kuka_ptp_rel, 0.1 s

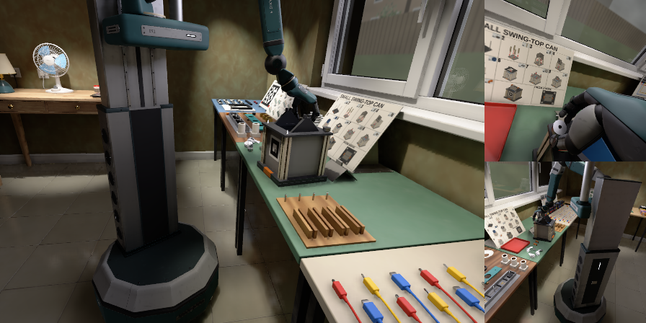R joints -50 63 105 -29 29, 403 452 904, -14 29 -95, 89 45 0, 34, tips 16 21 124, 23 71 125, 7 69 124. Torso joints 829. Base. Camera 959 -398 1095, -67 64 -36, 67 74 5

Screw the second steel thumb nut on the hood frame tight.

PTP_REL {A1 -0.34, A2 -0.38, A3 -0.33, A4 0.81, A5 -8.03}
GRIP(34.4)
